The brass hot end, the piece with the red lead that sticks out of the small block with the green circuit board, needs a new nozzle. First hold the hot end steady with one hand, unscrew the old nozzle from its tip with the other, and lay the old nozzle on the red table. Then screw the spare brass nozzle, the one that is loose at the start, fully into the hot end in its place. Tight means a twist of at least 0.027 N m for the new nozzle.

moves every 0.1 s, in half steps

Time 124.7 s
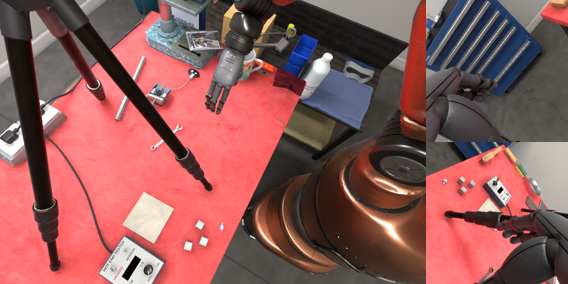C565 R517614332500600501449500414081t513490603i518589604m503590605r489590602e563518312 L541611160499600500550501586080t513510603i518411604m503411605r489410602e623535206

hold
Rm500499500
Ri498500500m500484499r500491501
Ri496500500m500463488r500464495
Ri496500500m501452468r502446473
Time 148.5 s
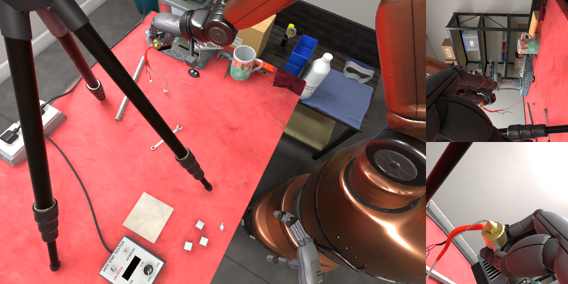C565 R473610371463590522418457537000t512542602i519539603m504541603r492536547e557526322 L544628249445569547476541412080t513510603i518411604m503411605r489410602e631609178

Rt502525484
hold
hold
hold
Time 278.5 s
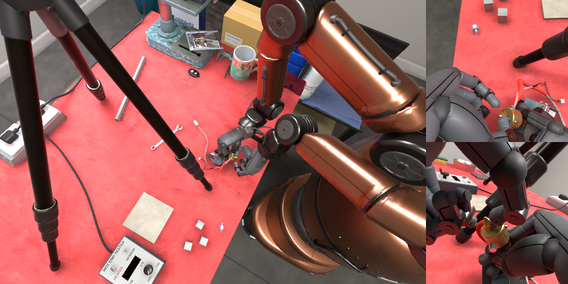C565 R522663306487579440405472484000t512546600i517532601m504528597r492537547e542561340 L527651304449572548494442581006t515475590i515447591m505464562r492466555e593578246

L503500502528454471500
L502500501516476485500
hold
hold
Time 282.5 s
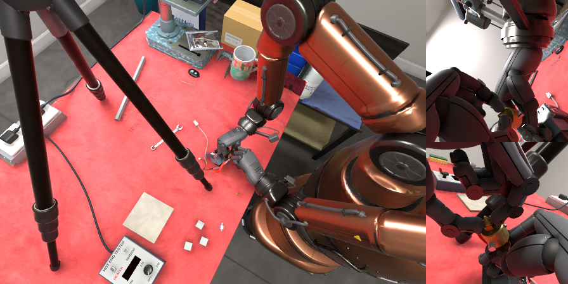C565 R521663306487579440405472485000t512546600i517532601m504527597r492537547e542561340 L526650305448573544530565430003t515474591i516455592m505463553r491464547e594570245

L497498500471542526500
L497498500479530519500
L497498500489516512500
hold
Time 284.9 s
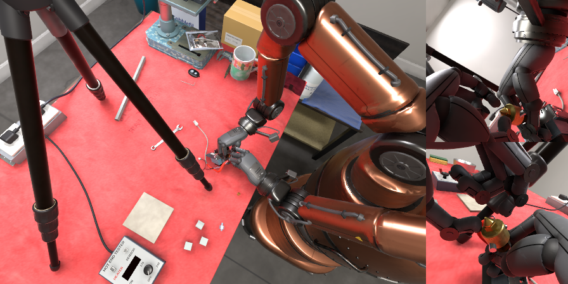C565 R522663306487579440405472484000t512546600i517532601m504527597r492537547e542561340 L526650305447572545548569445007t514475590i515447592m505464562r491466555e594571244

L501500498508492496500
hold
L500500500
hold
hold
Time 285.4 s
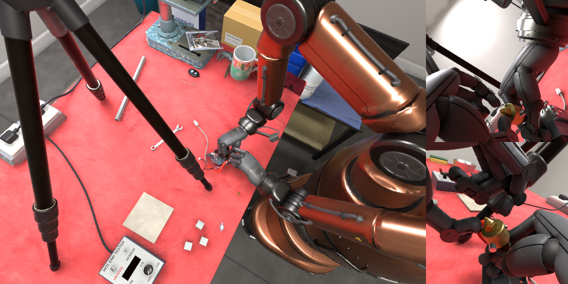C565 R522663306487579440405472484000t512546600i517532601m504527597r492537547e542561340 L526650305447572545551570450007t514475590i515447592m505464562r491466555e594572243

L500500500501500498500t500496500i501505500
hold
L501500498500500500500i501505500
Lt500502500i500505500
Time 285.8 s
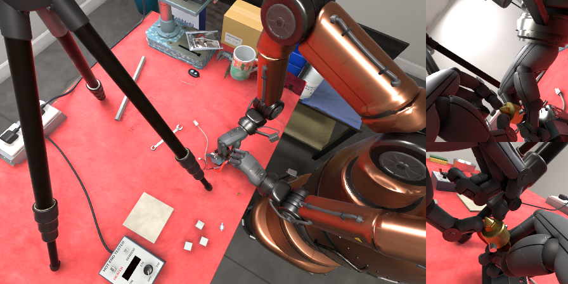C565 R522663306487579440405472484000t512546600i517532601m504527597r492537547e542561340 L526650304447572546551570450001t514472591i516452592m505464562r491466555e594572243

L502498501t500503500i500505500
Li500505500
Lt501496499i501503498
Lt501491496i501506495m500500498r500500498
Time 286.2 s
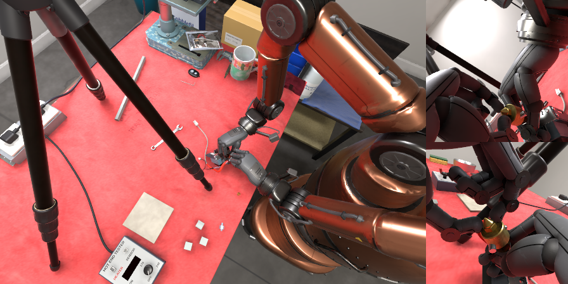C565 R522663306487579440405472484000t512546600i517532601m504527597r492537547e542561340 L526650305447572546551570450002t514474591i516455592m505464562r491466555e594572243

Lt501488494i502508493m500500497
Lt500493497i501506496r500500497
Lm500500497
Lt501493497i502508496m500500497r500500498
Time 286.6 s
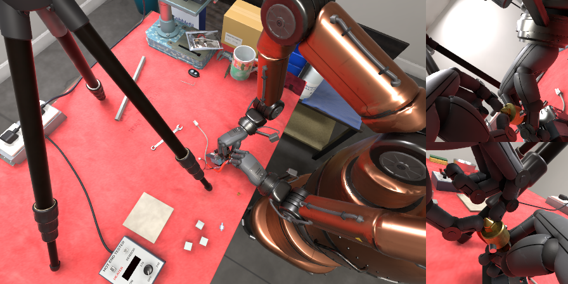C565 R522663306487579440405472484000t512546600i517532601m504527597r492537547e542561340 L526650305447572546551570450000t514472590i516454591m506464559r491466553e594572243

Lt501495498i501505497r500500498
L500500500m500500497r500500498
L500500500499502502500r500500498
L500500500494508505500m500500497r500499498
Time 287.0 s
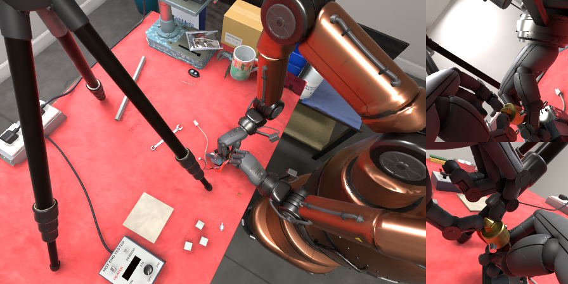C565 R522663306487579440405472484000t512546600i517532601m504527597r492537547e542561340 L526650305447572546550570449000t515472590i516454592m506464555r491466550e594572243

L500500500489516509500
L500500500486520512500m500499498r500499498
L500500503485520514500
L500500503486520512500
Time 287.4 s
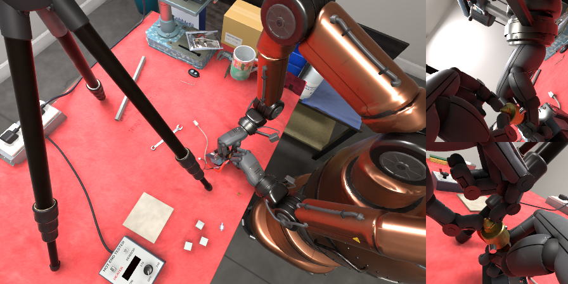C565 R522663306487579440405472484000t512546600i517532601m504528597r492537547e542561340 L526650305447572546537568437001t515472590i516454592m506463553r491465548e594571244

L502500501486520512500i501506497r500499499
L500500500486520512500i501505497m500499500
L500500500486520512500t500494498i501506497
L502500501486520512500t500496498
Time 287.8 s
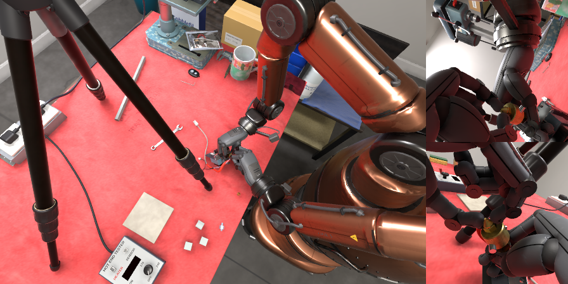C565 R522663306487579440405472484000t512546600i517532601m504528597r492537547e542561340 L526650305448572546521563425001t515472590i516454592m506462553r491464547e594571246

L502500501486518512500
L500500503485518514500t500495498
L500500500485520514500t499496498
L500500500486520512500t500494498
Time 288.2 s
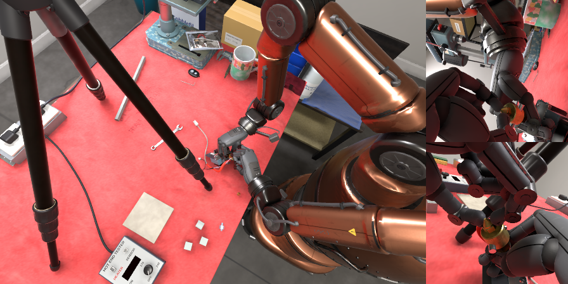C565 R522663306486579440405472484000t512546600i517532601m504528597r492537547e542561340 L526650305447572546501554416001t515472590i516454592m506462553r491464547e594571248

L502500501487518511500t500496498
L502500501492512507500t500495498i501507496
Lt500493497i502508495
hold
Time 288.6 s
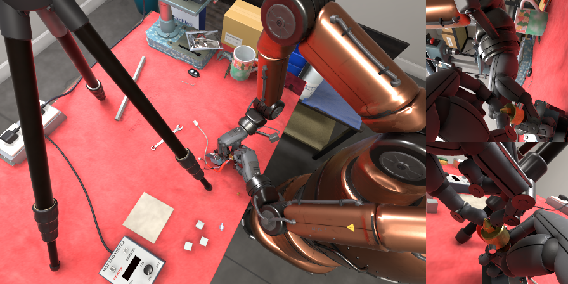C565 R522663306486579440405472484000t512546600i517531601m504527597r492537547e542561340 L526650305447572546492550414001t515471590i516454592m506462553r491464547e594571249

Lt500492496i502509494
L500502500497500500500t501490495i501511493
L500502500495504504500
L500500500492510507500
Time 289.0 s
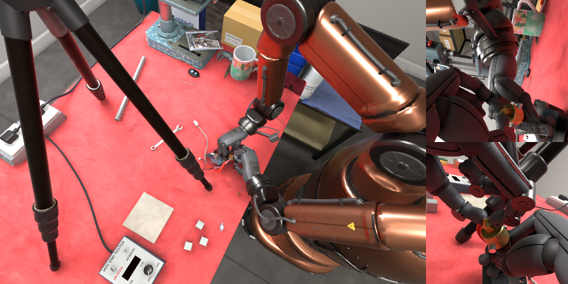C565 R522663306486579440405472484000t512546600i517531601m504527597r492537547e542561340 L526650305447572545491548413001t514471590i515454592m506462553r491464547e594571250

L502500501491514509500
L502502501491514509500
L500502500491512509500
L500502500490512507500
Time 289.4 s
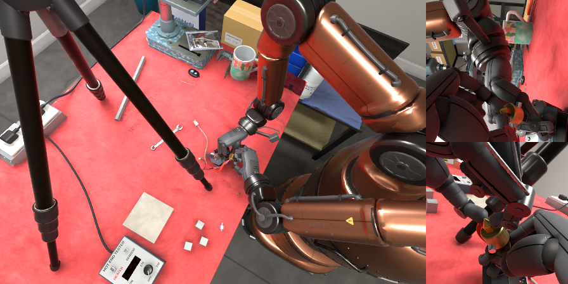C565 R522663306486579440405472484000t512546600i517531601m504527597r492537547e542561340 L526650306447571546478540411001t514471590i515454592m506462553r491464547e594572252

L500502500490514507500
L503502500491512509500
L503502500494506505500
hold
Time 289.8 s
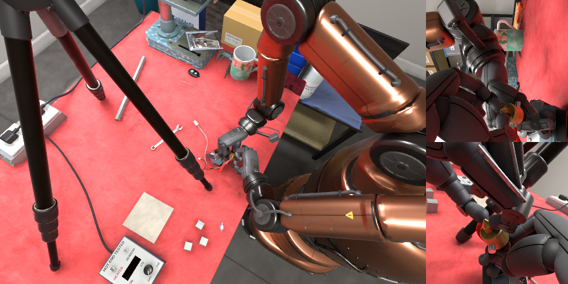C565 R522663306486579440405472484000t512546600i517531601m504527597r492537547e542561340 L527650306447572545470534411001t514471590i515454592m506462553r491464547e594571253

hold
Lt500495498i501506497
Lt500500499i500501500
Lt500502500i500498500
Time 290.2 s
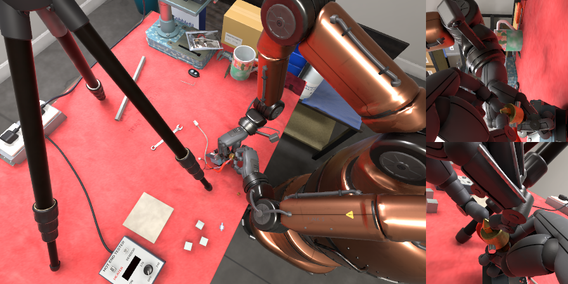C565 R522663306486579440405472484000t512546600i517531601m504527597r492537547e542561340 L527650306447572545470534411001t514471590i515454592m506462553r491464547e594571253

Lt500505500i499496500
Li499495500
Lt500502500
hold
Li499497499m500501504r500501504
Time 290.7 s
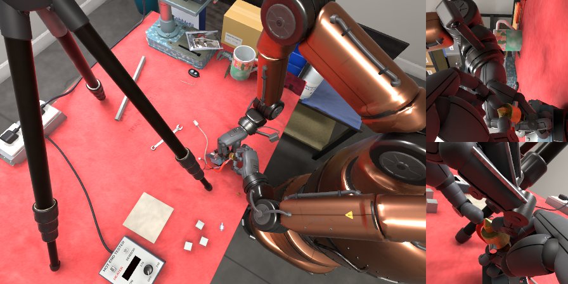C565 R522663306487579440405472484000t512546600i517531601m504527597r492537547e542561340 L527650305447572545470534411007t514475590i515449592m506462553r491464547e594572253

L500498500509492494500i500498499m500502506
L498498499520474483500m500502506r500501504
L498500499529460474500m500500505r500501504
L498500499533454472500m500500504r500501504
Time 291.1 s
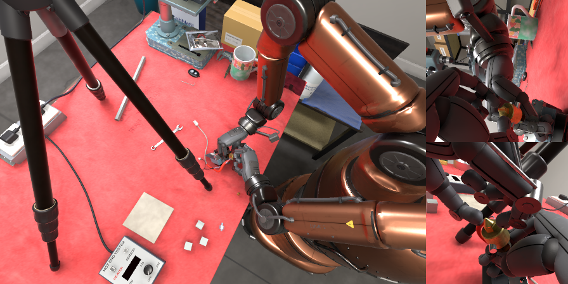C565 R522663306487579440405472484000t512546600i517531601m504527597r492537547e542561340 L526650305448572546490548413007t514475590i515447591m506464559r491465552e594571250

L500500497533454472500
L500498497533454472500e498502476
L500498497533456472500
L500500500533456472500
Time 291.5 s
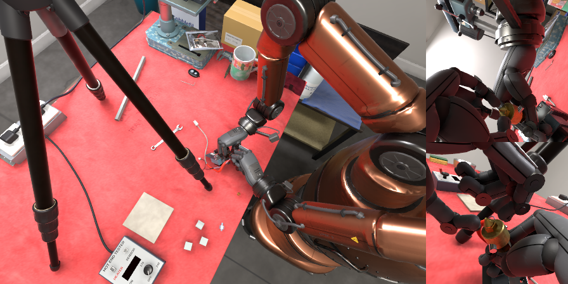C565 R522663306487579440405472484000t512546600i517531601m504527597r492537547e542561340 L526650305448572546530566431007t514475590i515447591m506464562r491466555e594572244

L498500499530458475500
Rt504519489 L500500497526462477500
L500500497517474483500
L500500500508490493500
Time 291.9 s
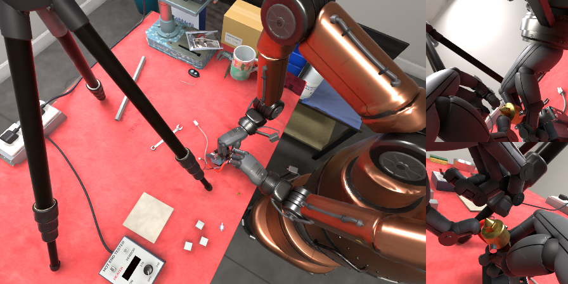C565 R522663306487579440405472484000t511546600i517531601m504527597r492537547e542561340 L526650305448572546558569457007t514475590i515447591m506464562r491466555e594572241

hold
Rt505519488i492484488
hold
L502498501499498502500t500496501i500504501
